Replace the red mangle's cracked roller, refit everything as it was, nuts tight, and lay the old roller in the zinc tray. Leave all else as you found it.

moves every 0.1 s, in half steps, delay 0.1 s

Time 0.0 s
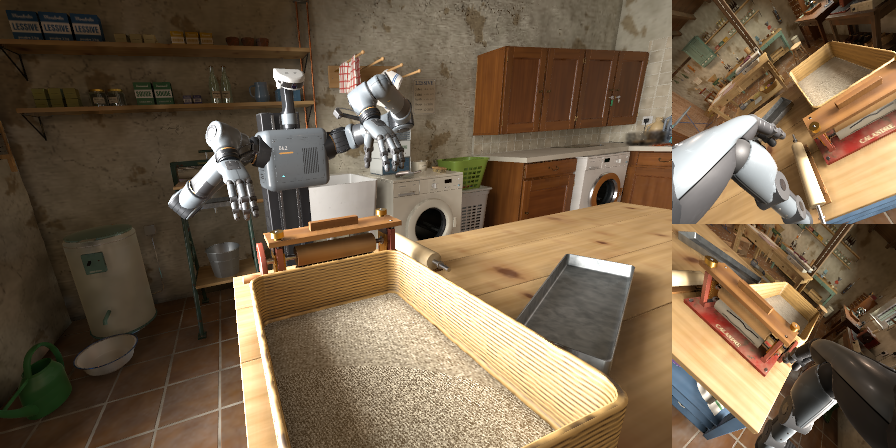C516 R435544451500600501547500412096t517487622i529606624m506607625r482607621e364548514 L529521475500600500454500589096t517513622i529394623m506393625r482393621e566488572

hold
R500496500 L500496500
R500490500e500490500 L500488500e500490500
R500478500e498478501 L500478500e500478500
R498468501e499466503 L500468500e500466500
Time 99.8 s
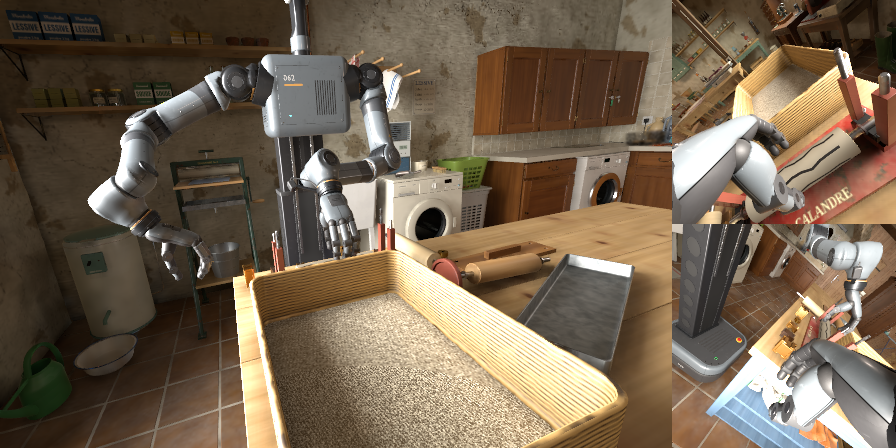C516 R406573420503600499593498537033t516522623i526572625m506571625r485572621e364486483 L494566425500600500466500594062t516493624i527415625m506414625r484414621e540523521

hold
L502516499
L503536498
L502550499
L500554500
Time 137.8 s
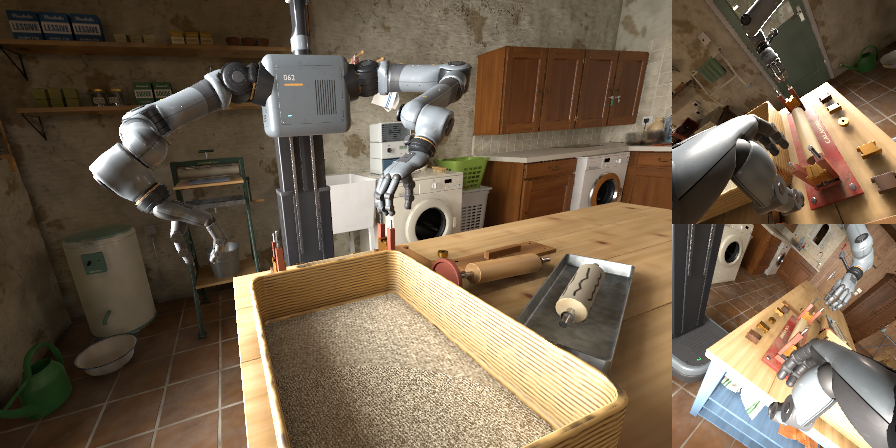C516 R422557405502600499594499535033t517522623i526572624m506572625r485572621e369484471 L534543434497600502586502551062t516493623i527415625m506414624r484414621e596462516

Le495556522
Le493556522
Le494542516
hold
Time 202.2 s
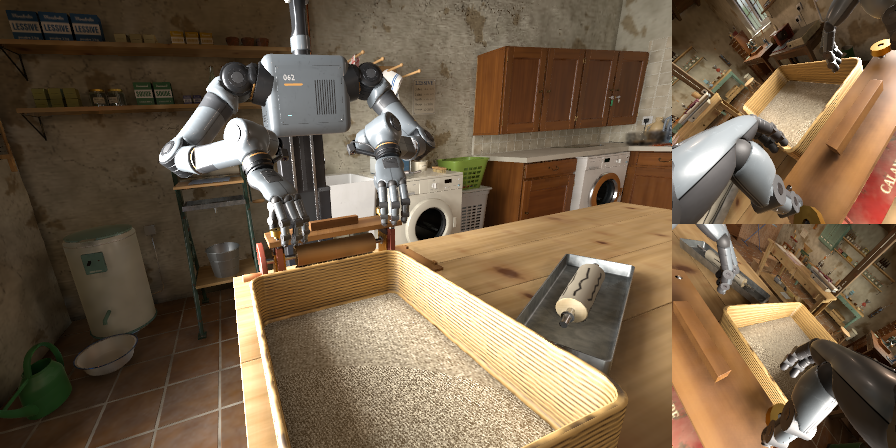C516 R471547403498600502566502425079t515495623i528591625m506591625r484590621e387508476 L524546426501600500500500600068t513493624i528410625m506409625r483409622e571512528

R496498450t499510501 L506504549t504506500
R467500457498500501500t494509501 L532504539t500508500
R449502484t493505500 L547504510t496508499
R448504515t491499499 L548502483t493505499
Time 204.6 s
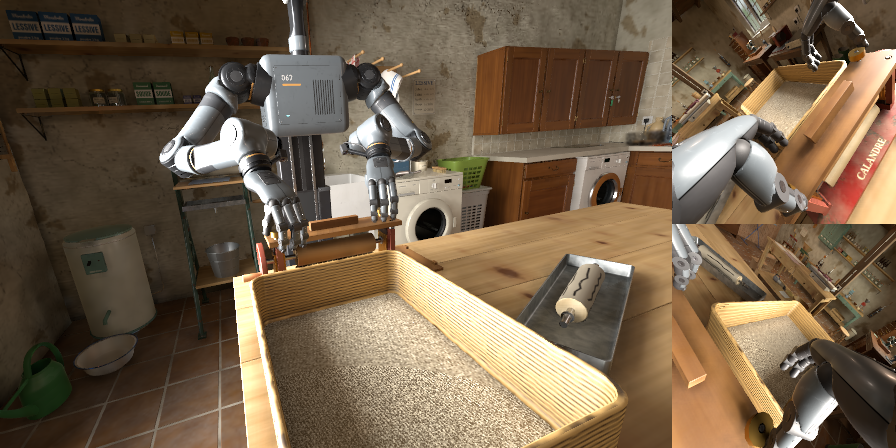C516 R470547396498600501566502425085t511489621i528591625m506591625r484590621e389507472 L523546436501600500500500600072t519497624i528410625m506409625r483409622e573513536

R481502541t511514501 L527500458t496496500
R502504554t510508500 L493498449t498494500
R536504551 L463498465500502500500t499496500
R555500540 L446498490t502496500
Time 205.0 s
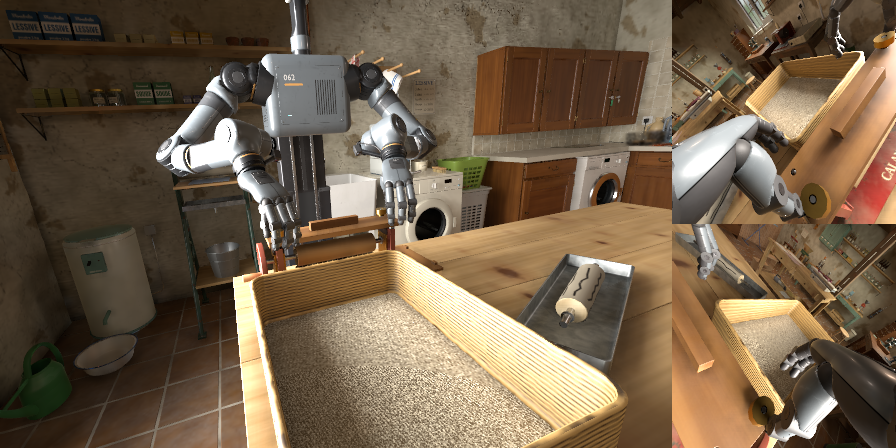C516 R466547400498600501566502425070t514504623i528591625m506591625r484590621e384507477 L530547428501600500499500600073t514499623i528410625m506409625r483409622e574511532

R517496518t508508501 L449500524t505500501
R458500501t498501501 L462502549t505503500
R446500473t493495500 L498504563t503507500
R467498453t493494500 L536502558t501509500
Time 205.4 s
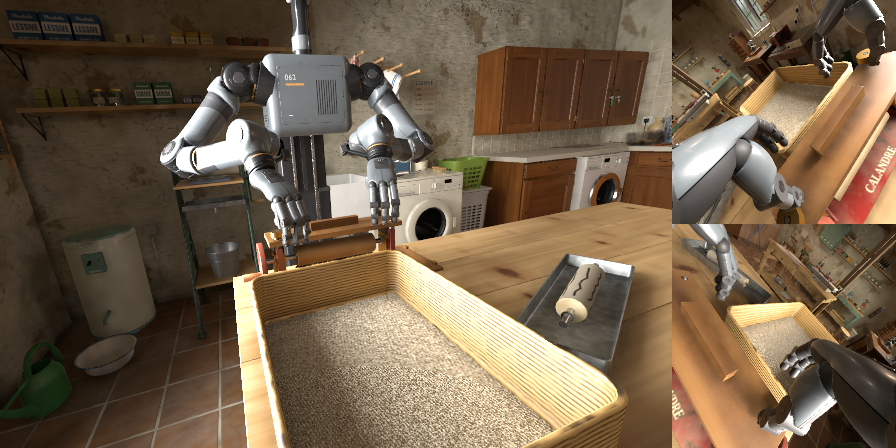C516 R469548405498600501566502425066t526508624i528591625m506591625r484590621e384508479 L520547431500600500500500600064t518490624i528410625m506409625r483409622e570513530

R492498455t493496500 L557500518t499504500
R504500473 L560502478
R504502488t498500500 L541502468
L517500482
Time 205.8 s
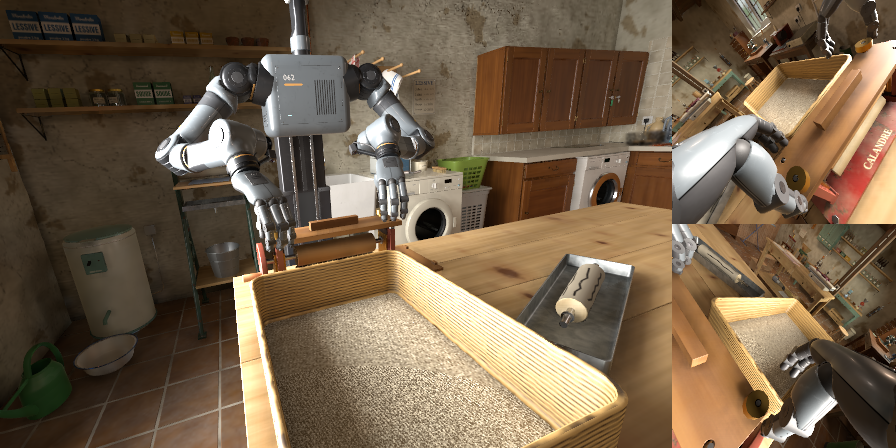C516 R464547397499600501566502425073t517502624i528591625m506591625r484590621e384506476 L529547436500600500500500600072t518498624i528410625m506409625r483409622e575511538

L502498496
hold
hold
R504500499
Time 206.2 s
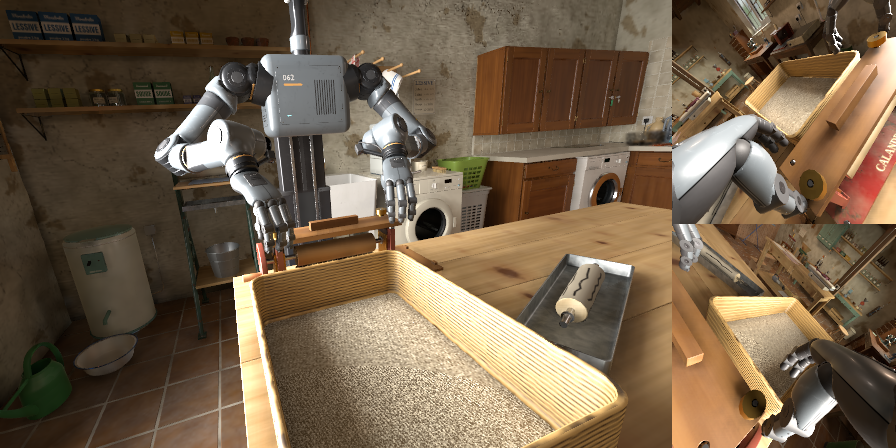C516 R464547397499600501566502425072t517503624i528591625m506591625r484590621e384506476 L531547433501600500500500600072t517498624i528410625m506409625r483409622e576510536

hold
hold
R498500501
hold
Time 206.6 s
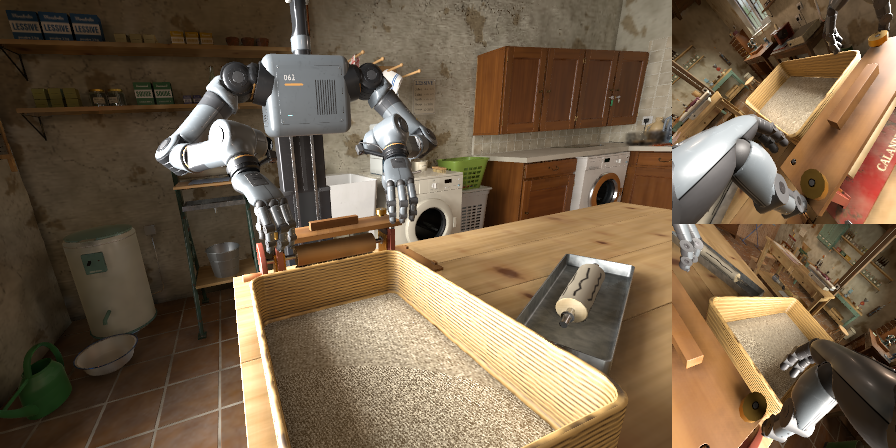C516 R464547396499600501566502425072t517503624i528591625m506591625r484590621e384506476 L532547433501600500500500600072t517498624i528410625m506409625r483409622e576510537

hold
hold
R502500499
R503502501
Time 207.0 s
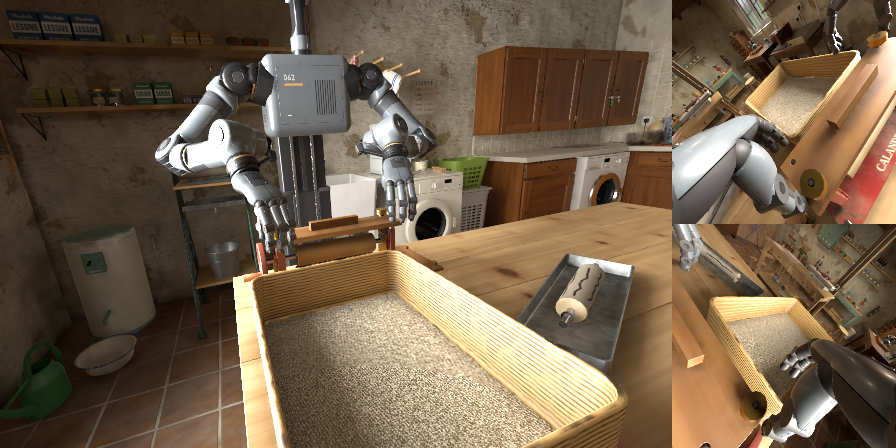C516 R464547397499600501566502425072t517503624i528591625m506591625r484590621e384506476 L532547433501600500500500600072t517498624i528410625m506409625r483409622e576510537

hold
R500500500
hold
hold
R507498503 L493500497
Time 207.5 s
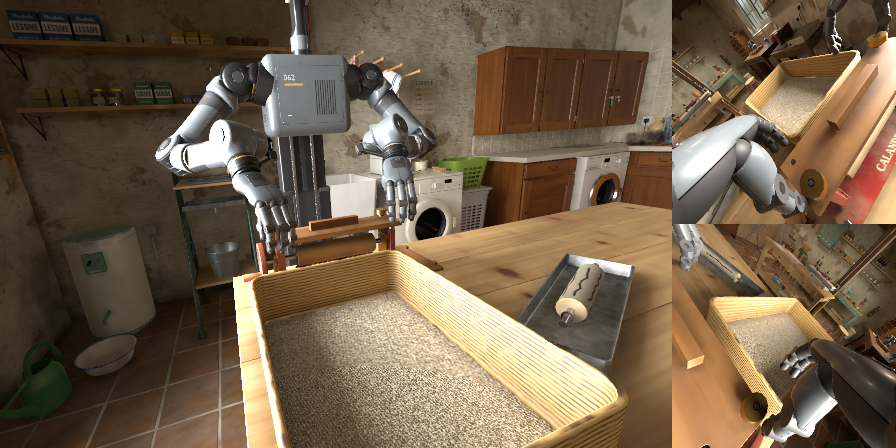C516 R465548397499600501566502425072t517503624i528591625m506591625r484590621e385506476 L532547433501600500500500600072t517498624i528410625m506409625r483409622e576510537

R513498508 L487498492
R516500525 L486498475
R517500541 L484500460e489500457
R535502535 L466500467t502496500e483504459
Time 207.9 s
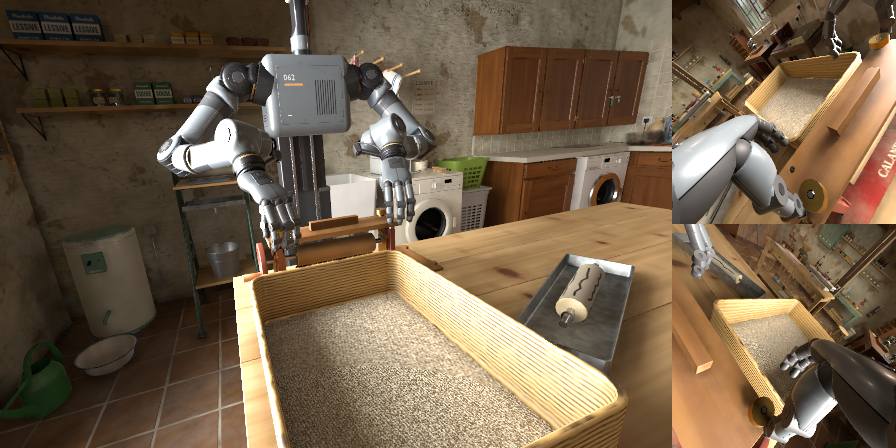C516 R467547400498600501566502425073t513502623i528591625m506591625r484590621e385507476 L530547430501600500500500600075t514501623i528410625m506409625r483409622e575511534

R549500513t506502500 L450500490e477510472
R546498482t507506501 L453500519t506499501e483512499
R530498459t504510501 L473502542t506504501
R496498450t499510501 L506504549t504507500
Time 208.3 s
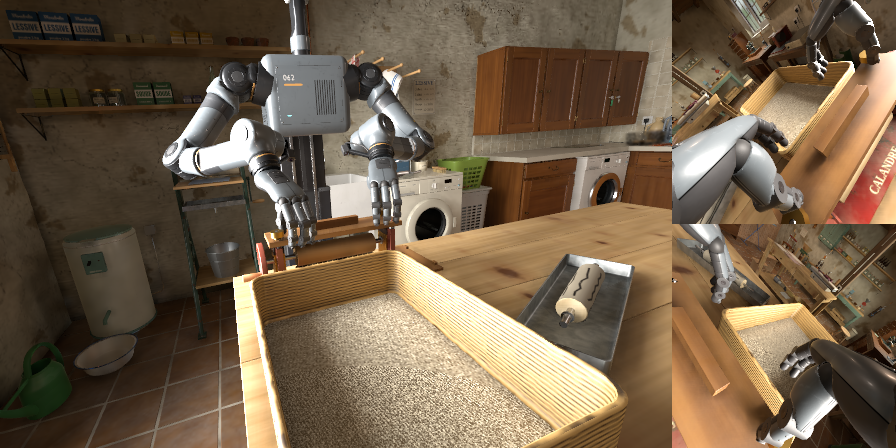C516 R475548401499600502565502424078t522497623i528591625m506591625r484590621e389509475 L521546429501600500501500600064t517490624i528410625m506409625r483409622e571512528

R466500460t495508500 L532506539t500510499
R451502487t493503500 L547504513t496510499
R453502519t493498500 L551502483t493507499
R477504541t495494500 L538500451t492500500
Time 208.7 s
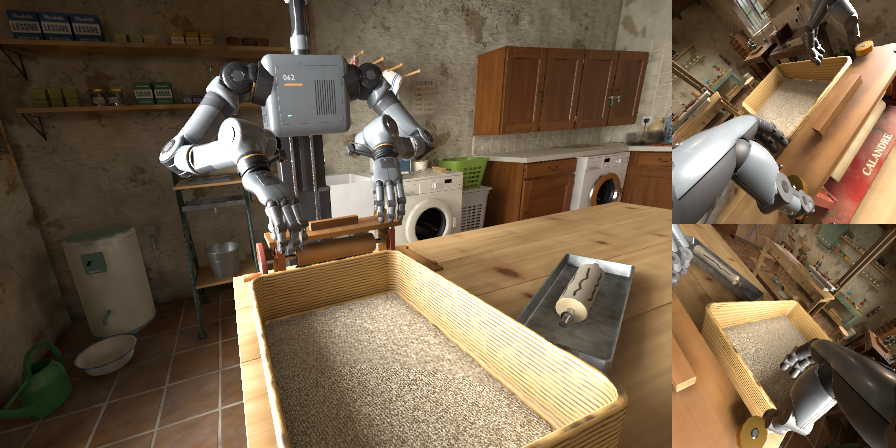C516 R469547395499600501565501424062t518513624i528591625m506591625r484590621e389507472 L527547435500600500500500600079t524504623i528410625m506409625r483409622e574512536

R503506548t498489500 L517500439t492494500
R531506537t503489500 L505500478t497493500
R551502516t508493500 L508500531t499494501
R561496487t510500501 L514498546t501497501
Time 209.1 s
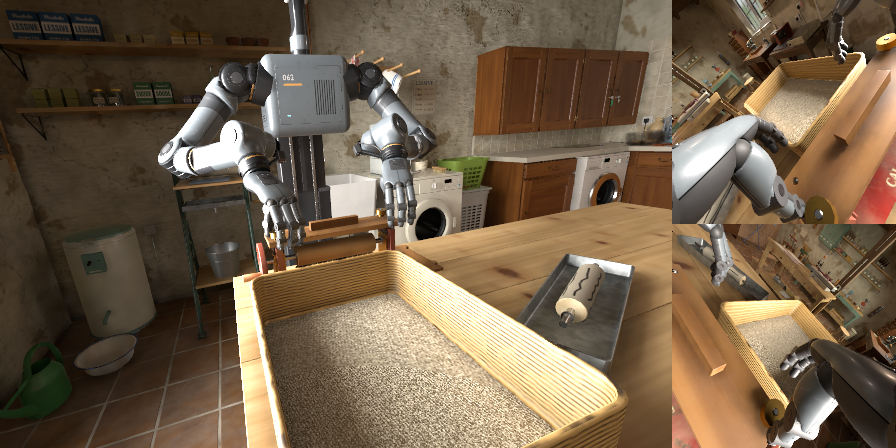C516 R469548402498600501566502425079t509496622i528591625m506591625r484590621e385508478 L530547428501600500501500600074t515500623i528410625m506409625r483409622e574510531

R555496459t510507502 L511500528t502498501
R514498434t504512501 L512504507t503500500
R462504434t500511501
R434504476t498504500 L493500493
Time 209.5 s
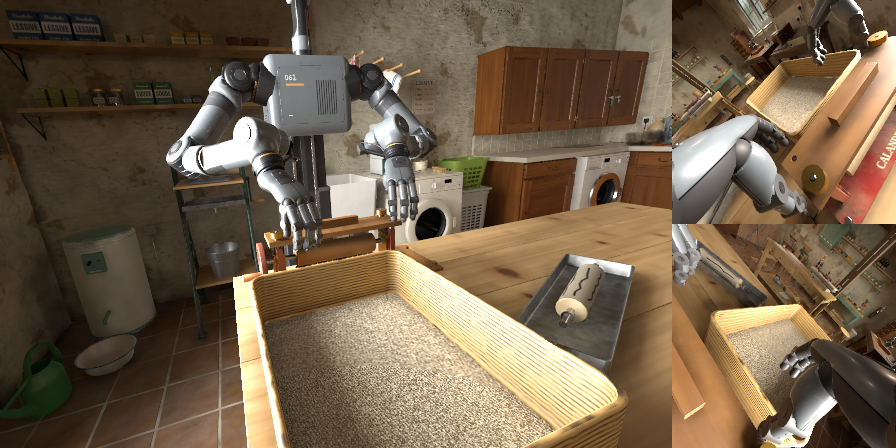C516 R476548394498600501566502425074t520501624i528591625m506591625r484590621e393509471 L533547434500600500500500600072t517498624i528410625m506409625r483409622e576510537

R434500524t497501500 L488496500
R459496536t497499500
R484496523e477492513
hold
